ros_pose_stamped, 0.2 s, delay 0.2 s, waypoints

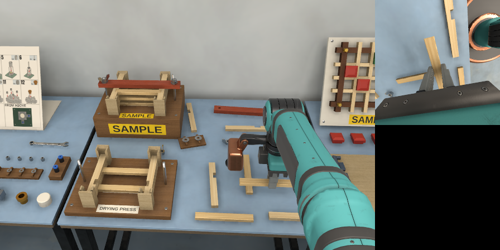R 426 -53 83, 0 -1 -100, -99 15 0, 19. Camera -200 213 802, 78 -5 -63, -8 -100 -2
pose: {position: {x: 0.4259, y: -0.0531, z: 0.0831}, orientation: {x: 0.652, y: -0.759, z: 0.003, w: 0.004}}
gripper: {position: 0.0190}

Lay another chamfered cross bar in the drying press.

pose: {position: {x: 0.4392, y: 0.0301, z: 0.1172}, orientation: {x: 0.648, y: -0.762, z: -0.002, w: -0.001}}
gripper: {position: 0.0110}
